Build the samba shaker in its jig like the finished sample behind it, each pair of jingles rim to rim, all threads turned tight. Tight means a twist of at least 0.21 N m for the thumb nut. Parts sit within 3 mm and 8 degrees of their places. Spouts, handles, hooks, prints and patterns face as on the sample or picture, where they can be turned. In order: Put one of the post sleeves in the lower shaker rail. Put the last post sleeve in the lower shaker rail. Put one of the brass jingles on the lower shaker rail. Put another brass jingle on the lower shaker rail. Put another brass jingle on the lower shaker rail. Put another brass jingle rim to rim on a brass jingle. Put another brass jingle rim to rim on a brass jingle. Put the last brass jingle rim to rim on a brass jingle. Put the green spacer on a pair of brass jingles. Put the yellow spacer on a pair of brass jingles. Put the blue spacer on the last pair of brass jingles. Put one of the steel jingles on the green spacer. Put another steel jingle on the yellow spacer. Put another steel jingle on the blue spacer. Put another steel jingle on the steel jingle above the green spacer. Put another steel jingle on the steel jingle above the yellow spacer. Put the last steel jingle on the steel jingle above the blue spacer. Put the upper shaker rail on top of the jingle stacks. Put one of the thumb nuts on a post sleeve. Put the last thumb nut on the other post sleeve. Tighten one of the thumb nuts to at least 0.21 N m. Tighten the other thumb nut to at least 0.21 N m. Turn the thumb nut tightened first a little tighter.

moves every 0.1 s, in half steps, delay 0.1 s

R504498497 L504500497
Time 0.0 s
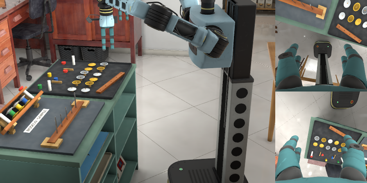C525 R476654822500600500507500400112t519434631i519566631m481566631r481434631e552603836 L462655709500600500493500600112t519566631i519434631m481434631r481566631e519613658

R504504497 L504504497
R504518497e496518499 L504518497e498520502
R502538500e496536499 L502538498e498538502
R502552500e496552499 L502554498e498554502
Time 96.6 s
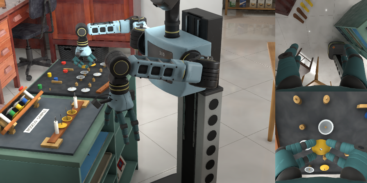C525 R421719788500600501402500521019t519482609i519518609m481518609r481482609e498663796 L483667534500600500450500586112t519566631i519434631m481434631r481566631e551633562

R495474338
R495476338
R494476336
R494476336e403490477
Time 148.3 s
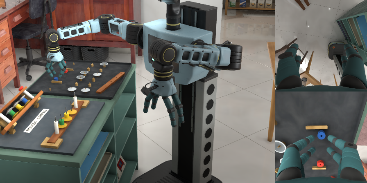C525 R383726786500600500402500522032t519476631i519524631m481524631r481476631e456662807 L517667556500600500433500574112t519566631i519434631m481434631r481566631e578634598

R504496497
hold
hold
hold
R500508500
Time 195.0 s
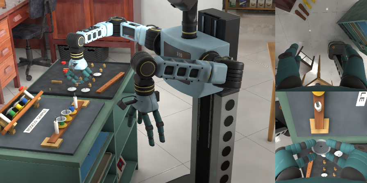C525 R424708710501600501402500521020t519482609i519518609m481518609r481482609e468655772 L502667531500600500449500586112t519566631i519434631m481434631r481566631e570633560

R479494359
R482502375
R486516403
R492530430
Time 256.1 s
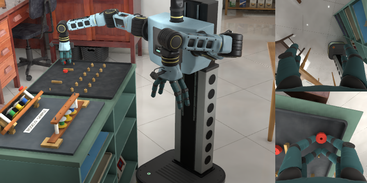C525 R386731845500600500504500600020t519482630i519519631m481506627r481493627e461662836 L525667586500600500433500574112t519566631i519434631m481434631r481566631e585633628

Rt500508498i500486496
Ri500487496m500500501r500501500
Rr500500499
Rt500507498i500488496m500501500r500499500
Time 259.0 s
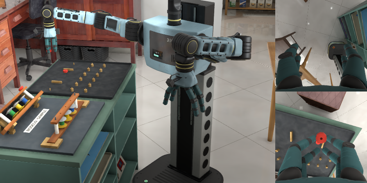C525 R371700809500600500492500600021t519482631i519519631m481511629r481489629e449659814 L538667568500600500425500566112t519566631i519434631m481434631r481566631e592634619

B534517537
Rr500499500 B520510522
hold
hold
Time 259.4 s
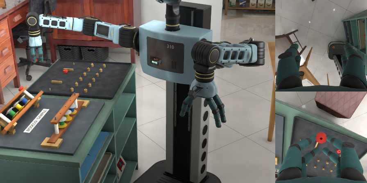C525 R361700778500600501483499599022t519481631i519519631m481512629r481488629e436659787 L550668553500600501419500558112t519566631i519434631m481434631r481566631e601634609

hold
Rt500505499i500491497r500501500
R500500492500500500500m500499500
hold
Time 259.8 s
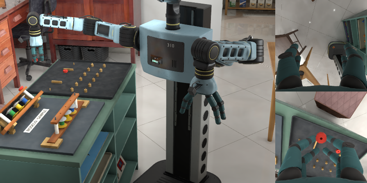C525 R361700781500600500483500599022t519481631i519519631m481512629r481488629e436659787 L550667556500600500419500559112t519566631i519434631m481434631r481566631e600633609

hold
Ri500493497m500501500r500499500
Rt500504499i500494498m500503501r500498501
Rr500497501
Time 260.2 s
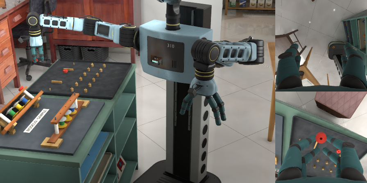C525 R362700780500600500483500599022t519481632i519519631m481511629r481489629e436659787 L550667555500600500419500559112t519566631i519434631m481434631r481566631e600633609

Ri500494499
Ri500494498r500499500
R504498499500498500500i500493498
R505496495500480500500m500499500
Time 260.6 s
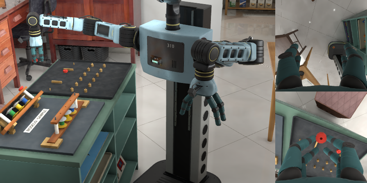C525 R361700780500600500483500599022t519481632i519519631m481514630r481486630e436659787 L550667555500600500419500559112t519566631i519434631m481434631r481566631e600634609

R507494486500460500500
R511490473500444500500t500505499r500501500
R514486460500436500500
R519482443500434500500
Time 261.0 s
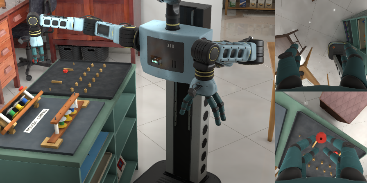C525 R362700777500600500461500592022t519481632i519519631m481513630r481487630e437659787 L550667555500600500419500559112t519566631i519434631m481434631r481566631e600633609

R524480428500434500500t500504498i500494498m500501500r500499500
R528476408498434500500t500503498i500495498m500502500r500498500
R533472393498434500500t500502499i500496499m500503501r500497501
R540470377498436500500t500503499i500494498m500501500r500499500
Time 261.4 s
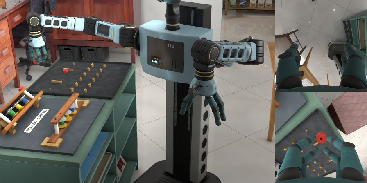C525 R366696764500600501429499571022t519481631i519520631m481514630r481486630e437658787 L550667555500600500419500559112t519566631i519434631m481434631r481566631e600633609

R545468362500436498500t500507498i500489496m500495498r500505498
R547474351500436498500t500511497i500483495m500489496r500511496
R549482343500434498500t500512496i500482494m500488495r500512495
R550492338498434498500m500492497
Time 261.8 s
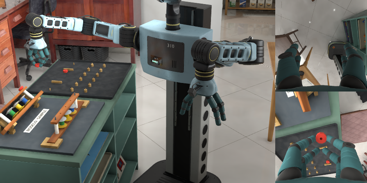C525 R373692741500600501408499539021t519482631i519519631m481509628r481491628e434657784 L550667555500600500419500558112t519566631i519434631m481434631r481566631e600633609

R552496336498434498500t500509497i500485495m500498499r500502499
R550498336498434498500t500507498i500488496m500502501r500498501
R550498336498434498500t500506499i500490497m500504502r500496502
R551500334498434498500t500505499i500492498m500505502r500495502e455488401
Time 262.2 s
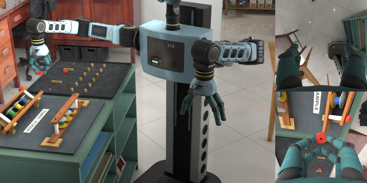C525 R381691714500600501400500501021t519482631i519519631m481507627r481493628e427656774 L550667555500600500419500559112t519566631i519434631m481434631r481566631e600633609

R552500336498436500500t500504499i500493498e459486390
R552504336498436500500t500504499i500494498m500504501r500496501e465484383
R550508336498436500500t500503499i500495498m500504501r500496501
R550512336498434500500
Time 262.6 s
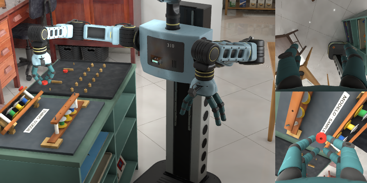C525 R389692686500600501407500464022t519481631i519519631m481512629r481488629e420654757 L550667555500600500419500558112t519566631i519434631m481434631r481566631e601633609

R550514338498434500500i500494498m500502501
R551516340498434500500t500506498i500491497m500498499r500502499
R549518343498434500500t500508497i500488496m500494498r500506498
R544520356498436500500i500487496m500493498r500507498e528492361
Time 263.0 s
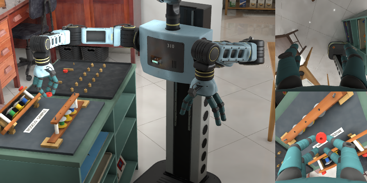C525 R398695656500600501431501428021t519482631i519519631m481512629r481488629e419653728 L550667555500600500419500559112t519566631i519434631m481434631r481566631e601633609

R539522371496436501500t500508498i500486496m500494498r500506498e535496374
R532528399496434501500i500487496m500497499r500503499
R523534424496436501500t500507498i500488496m500500499r500500499
R513536454498448500500t500506498i500491497m500503501r500497501
